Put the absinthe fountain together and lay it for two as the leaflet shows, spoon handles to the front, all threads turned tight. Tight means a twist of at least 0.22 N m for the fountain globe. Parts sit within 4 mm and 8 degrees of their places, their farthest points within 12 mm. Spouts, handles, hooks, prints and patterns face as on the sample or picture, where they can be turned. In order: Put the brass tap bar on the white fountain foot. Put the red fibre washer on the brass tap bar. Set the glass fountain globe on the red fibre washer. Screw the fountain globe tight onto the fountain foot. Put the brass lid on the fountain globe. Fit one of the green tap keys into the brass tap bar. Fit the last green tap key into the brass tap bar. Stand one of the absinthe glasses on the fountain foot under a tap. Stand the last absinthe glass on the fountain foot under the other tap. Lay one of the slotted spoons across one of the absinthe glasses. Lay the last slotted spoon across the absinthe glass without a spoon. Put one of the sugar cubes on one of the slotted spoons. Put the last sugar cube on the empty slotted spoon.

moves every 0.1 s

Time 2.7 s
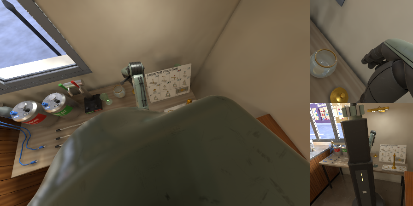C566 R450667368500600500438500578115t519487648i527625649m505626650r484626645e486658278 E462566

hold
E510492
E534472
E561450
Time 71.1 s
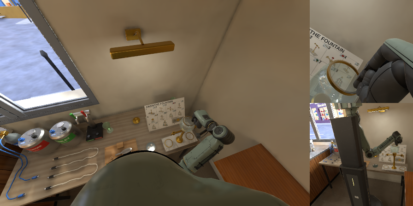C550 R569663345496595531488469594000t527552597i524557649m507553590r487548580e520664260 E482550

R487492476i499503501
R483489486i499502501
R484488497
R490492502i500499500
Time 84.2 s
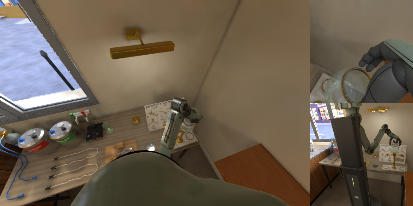C550 R559662346500600500598500522094t519499649i531613650m508613650r487548579e508662275 E482550

R500485500
R501485502500498500500
R503488504501495499500
R505493506501491497500
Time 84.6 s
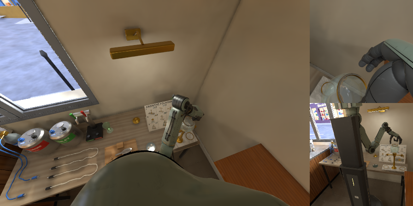C550 R561656347502600501596498527094t519499649i531613650m508613650r487548579e509661278 E482550

R507497509502487496500
R506499509502483497500
R505500508501482498500
R503501504499482500500
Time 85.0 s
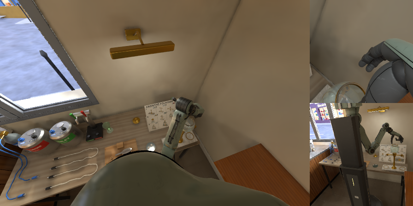C550 R563656351505600503586494550094t519499649i531613650m508613650r487548579e510661276 E482550

R500502500497482502500
R498501497496482504500
R497500495496482504500
R498500496497482503500
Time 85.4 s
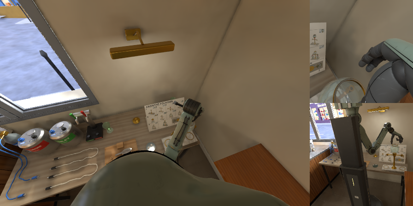C550 R562657350500600497569502572094t519499649i531613650m508613650r487548579e514661275 E482550

R498500498499482502500
R498499498500482502500
R498499498500481501500
R499499497501481501500
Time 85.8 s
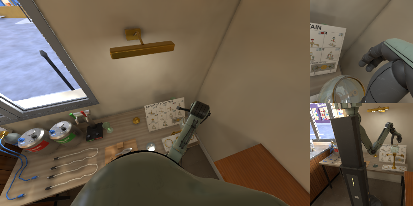C550 R561656349499600497545503589094t519499649i531613650m508613650r487548579e517661274 E482550

R499499497502482501500
R498499497502482500500
R497499497502482499500
R497498496502484500500
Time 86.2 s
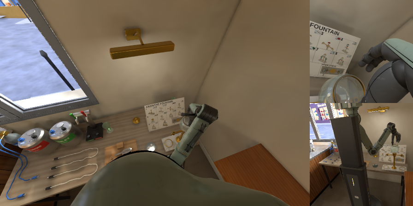C550 R560656348501600500519500598094t519499649i531613650m508613650r487548579e520661272 E482550

R497498495501486500500
R498498496500489500500
R499499497500493501500
hold
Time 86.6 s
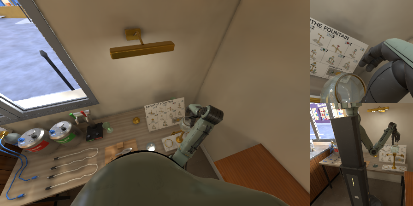C550 R560655346500600500504500600094t519499649i531613650m508613650r487548579e522660272 E482550

hold
hold
R499505500t500501500i500501500
R499511501t500505501i499499500m500498500
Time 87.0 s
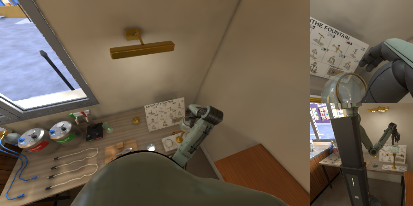C550 R559657346500600500505500600094t519500649i531613650m508613650r487548579e522660271 E482550

R499513501t500501500i499500500m500499500
R500512500t500502500m500499500
R500510499t500506500i500498500m500497500r500500498
R500508500t500499500i500499500m501500500r500500501
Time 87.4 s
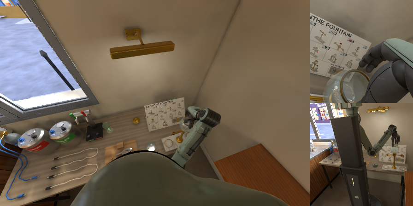C550 R559662346500600500505500600087t519505649i530612650m508610650r487548578e520662269 E482550

R500505500m500501500r500500501
hold
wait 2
Rt500502500i500498500m500497500
Rt500503500i500496500m500495500
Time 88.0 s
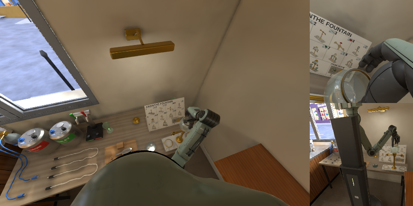C550 R559663346500600500505500600089t519502649i530611650m508610650r487548580e519662268 E482550

Rt500503500m500495500
Rt500503500i500496500m500495500
Rt500503500i500496500m500495500
Rt500503500i500496500m500495500
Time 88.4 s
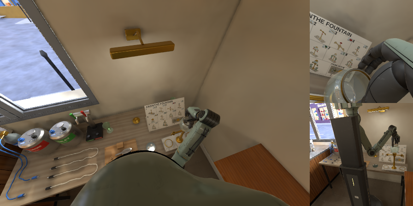C550 R559663346500600500505500600079t519506649i530605650m508603650r487548580e519662268 E482550

Rt500503500i500496500m500495500
Rt500503500i501496500m501500500
Rt500503500i501496500
Rt500499500i500496500
Ri499500500
Rt500505500i499498500m499496500r500500499
Rt501512500i500495500m499494499r500500496
Rt501517499i500492499m499492498
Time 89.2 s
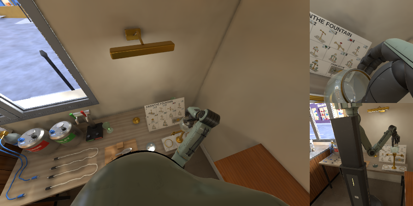C550 R559663346500600500505500600073t519509649i531600650m508602650r487548578e519662268 E482550

Rr500500496
R500500500t501517499i499491499m500491499r500500497
Rt500516499r500500497
Rr500501497
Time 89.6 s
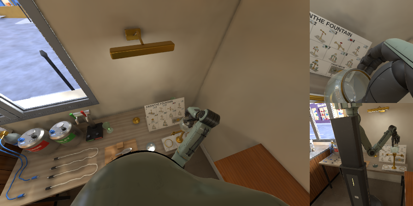C550 R559663346500600500505500600071t520510649i531599650m508601650r487548573e519662268 E482550

Rr500501497
R500500500500502500500
R500500500500505500500r500501497
R500499500500509500500
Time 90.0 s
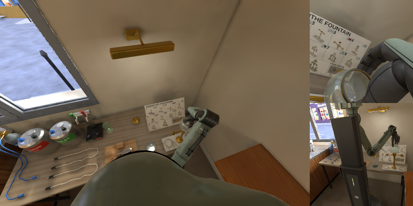C550 R559663346500600500508500600072t519509649i531599650m508601650r487550570e518662268 E482550

R500499500500513500500
R500500500500516499500r500502499
R500500500500517499500
R500499499500518500500
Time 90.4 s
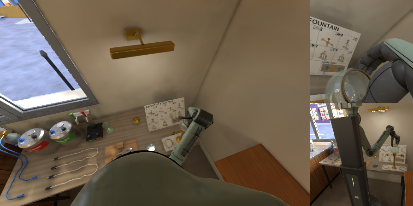C550 R559663346500600500530500595071t519509649i531599650m508601650r486552568e515663267 E482550

R500500499500518500500
R500500500500518500500
R500499499500518500500
R500499499500517500500
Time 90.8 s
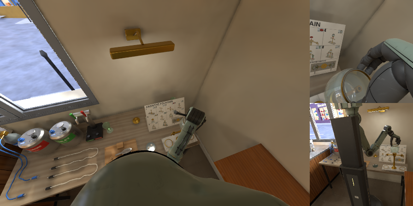C550 R559663346500600500555500583071t519510649i531599650m508601650r486552568e511664266 E482550

R500500499500517500500
R499500499500518500500
R499499499499518500500
R499499499499517500500
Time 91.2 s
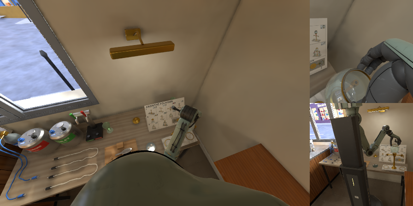C550 R559663346500600500576500565071t519510649i531600650m508602650r486552568e509664268 E482550

R499500499500517500500
R499499499500514500500
R499499499499510500500
R499499499499506500500t503515499m500490498
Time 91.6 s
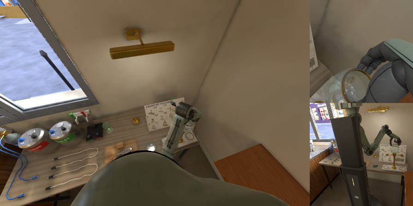C550 R559663346500600500588500548071t518510649i531600650m508602650r486552568e508663270 E482550

hold
R499499499500501500500
hold
hold
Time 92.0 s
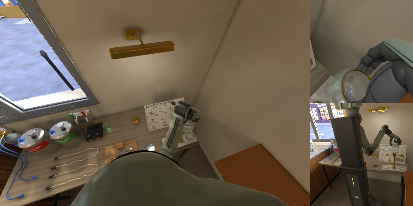C550 R559663346500600500589500546071t519510649i531600650m509602650r486552568e508663270 E482550

R499499499500502500500
R499499499500505500500
R499499499500508500500
R499499499500511500500
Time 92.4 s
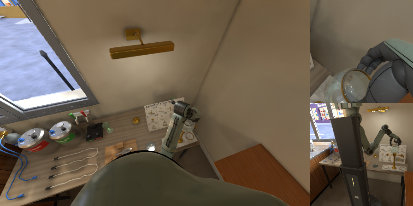C550 R559663346500600500592499540071t519510649i531600650m509602650r486552568e508663271 E482550

R499499499499512500500
R499499499499512500500
R499499499500509500500t504516500i498491500
R498499499500506500500
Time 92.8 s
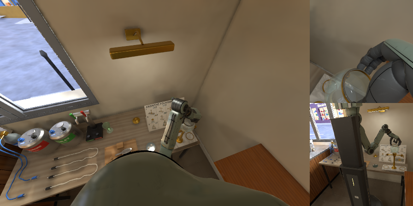C550 R560663346501600500597499525071t518510649i531600650m509602650r486552568e507662274 E482550

R499499499500504501500
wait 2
Rt504512499i498493499m500492499
Rt501504500i499498500m500497500
Rt500499500i500501500m500501500
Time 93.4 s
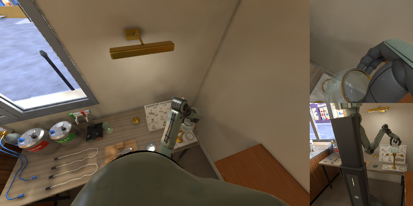C550 R560663346500600500598500522072t518510649i531600650m509602650r486552568e508662275 E482550

hold
R499500499t500499500i500501500
R499500499m500501500
Rt500497500i500502500m500502500
Rt501494500i499508500m499506500r500498503
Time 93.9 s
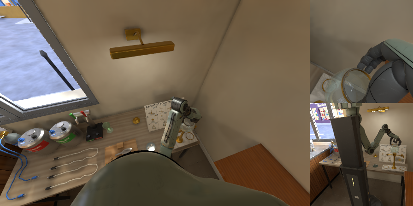C550 R559663346500600500598500522077t518508649i532603650m509605650r486552568e508662275 E482550

Rt501491500i499512500m499509500r500497507
Rt501494500i499508500m499506500r500497508
Ri500502500r500499507
Rr500500505
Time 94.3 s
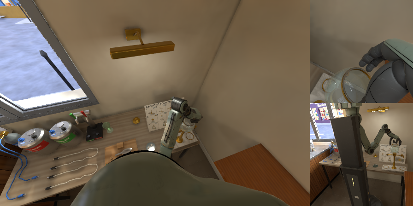C550 R559663346500600500598500521094t519500649i530613650m508613650r487549576e508662275 E482550

Rr500500503
hold
hold
R500493500
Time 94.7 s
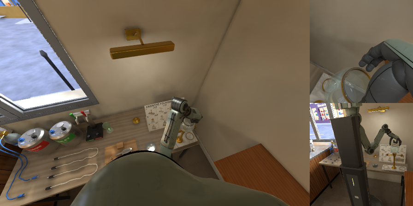C550 R559662346500600500598500521094t519500649i531613650m508613650r487549579e508662275 E482550

R500486500
R501484501500498499500
R503487504500495498500
R505493507501490497500
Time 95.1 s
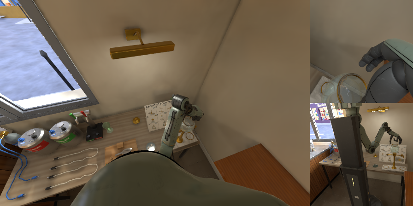C550 R560656347502600500596498527094t519500649i531613650m508613650r487549579e509661278 E482550

R507497509502486496500
R507500509502484497500
R506500508501482498500
R502501503499482500500
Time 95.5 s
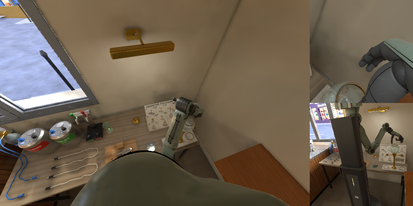C550 R563656351505600503586494551094t519500649i531613650m508613650r487549579e510661276 E482550

R499501499497482503500
R497501496496482504500
R497501495496482504500
R498501496497482504500
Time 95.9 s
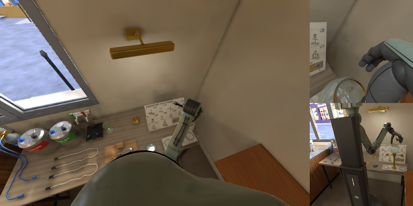C550 R562657349500600497569502573094t519500649i531613650m508613650r487549579e514661275 E482550

R499499498499482502500
R499499499500482501500
R498499498500482501500
R498499497501481501500
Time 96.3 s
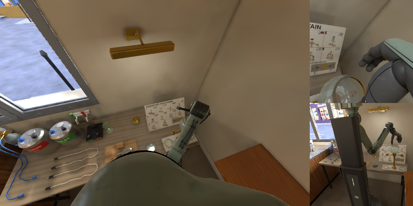C550 R561656349499600496546504589094t519500649i531613650m508613650r487549579e517661274 E482550

R498499497502481500500
R498499497502482500500
R498499497502482500500
R498498496502483500500
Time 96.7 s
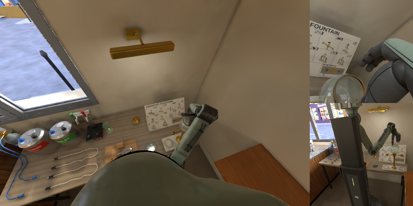C550 R560656347500600499519500598094t519500649i531613650m508613650r487549579e520661272 E482550

R497498496501486500500
R498498496500490500500
R499499497500493501500
hold
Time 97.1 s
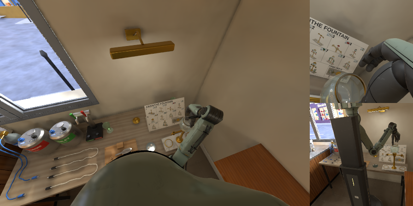C550 R560655346500600500504500600094t519500649i531613650m508613650r487549579e523660272 E482550

R499500500
hold
hold
R500505500t500501500i500499500m500499500
R500511500t501503500
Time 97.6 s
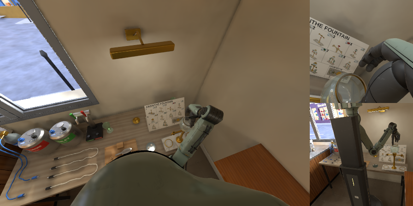C550 R559656346500600500504500600094t519500649i531613650m508613650r487549579e522660272 E482550

R500513499t501508501i500497500m500496500r500500498
R500512500t500501500i500500499m500499500r500500501
R500510500t500497500i500501500r500500501
R500508500i500501500
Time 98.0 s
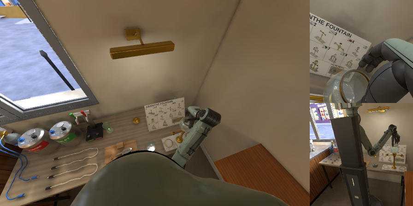C550 R559661346500600500504500600090t520503649i531612650m508611650r487549580e520662269 E482550

R500505500
hold
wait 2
Rt500501500i500496500m500497500
Rt500503500i500495500m500495500
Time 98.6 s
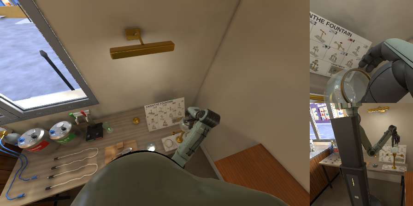C550 R559663346500600500505500600089t519501649i531609650m508610650r487549580e519662268 E482550

Ri500495500m500495500
Rt500503500i500495500m500495500
Rt500503500i500495500m500495500
Ri500495500m500495500
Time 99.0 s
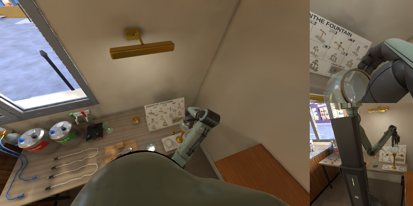C550 R559663346500600500505500600078t520505649i531602650m508603650r487549580e519662268 E482550

Rt500503500i500495500m500495500
Rt500503500i500495500m501500500
Ri500501500m500501500
Rt500501500i500499500m500498500
Rt500507500i500495500m500494499r500500498
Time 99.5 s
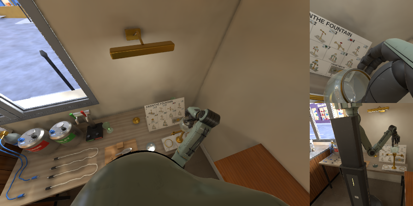C550 R559663346500600500505500600076t520507649i531601650m508603650r487549580e519662268 E482550

Rt500514500i499490500m500490499r500500496
Rt501517499m500490498
R500500499t501518499i499490499m500490498r500500496
Rr500500497
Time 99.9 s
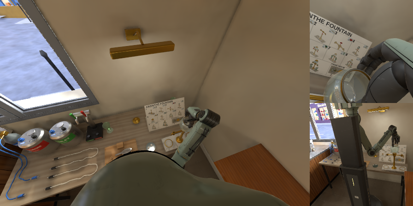C550 R559663346500600500504500600072t520509649i531599650m508601650r487549575e519662268 E482550

Rr500500497
Rr500501497
R500500499500502500500
R500500499500505500500m500490499r500501497
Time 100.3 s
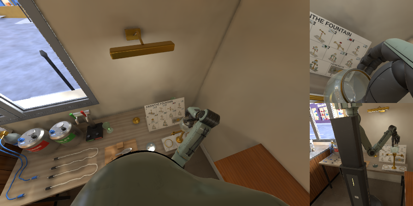C550 R559663346500600500506500600072t519509649i531599650m508601650r487550571e519662268 E482550

R500500499500509499500
R500500499500514499500r500501497
R500500499500517500500
R501500499500518500500t506517499m499489498r500501498
